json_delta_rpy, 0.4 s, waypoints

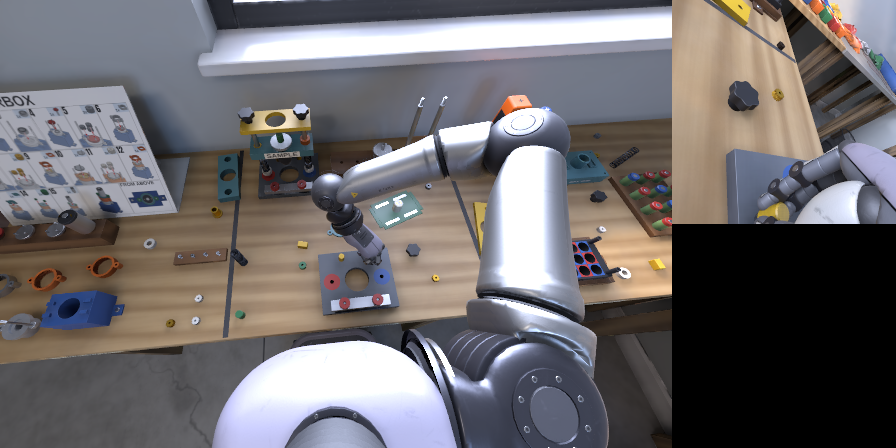R 323 -101 34, -1 0 -100, -71 -71 1, 4, tips 14 31 104, 20 46 106, 4 49 105, -9 36 47. Base. Head -6 63. Camera 112 -7 615, 45 -4 -89, -10 -99 0

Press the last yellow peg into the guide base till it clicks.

{"arm": {"position": {"x": -0.5, "y": -0.2, "z": -16.3}, "rotation": {"roll": 0.0, "pitch": -0.5, "yaw": 0.0}, "grip": 0.00, "thumb": {"thumb_x": 1.3, "thumb_y": 16.8, "thumb_z": -7.2}, "index": {"index_x": -3.1, "index_y": -9.7, "index_z": -4.0}, "middle": {"middle_x": 0.3, "middle_y": -8.8, "middle_z": -3.7}, "ring": {"ring_x": 0.0, "ring_y": -0.9, "ring_z": 1.5}}, "base": {"forward": 0.0, "left": -0.1, "turn_left": 0.0}, "head": {"pan": 0.1, "tilt": -0.2}}
